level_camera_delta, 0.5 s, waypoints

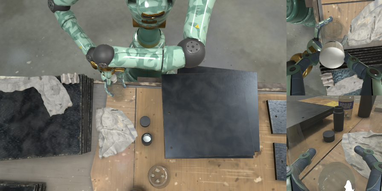R -105 873 299, 57 27 -78, -80 -3 -60, 51, tips 0 -30 96, 0 31 96. L -116 762 308, 0 100 0, -15 0 -99, 25, tips 0 15 95, 0 -20 95. Camera 978, 0 95 30, 100 0 0

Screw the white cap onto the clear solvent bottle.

R500501500501500501485t500517498i500479497 L498502502500621500486t500469479i500545459
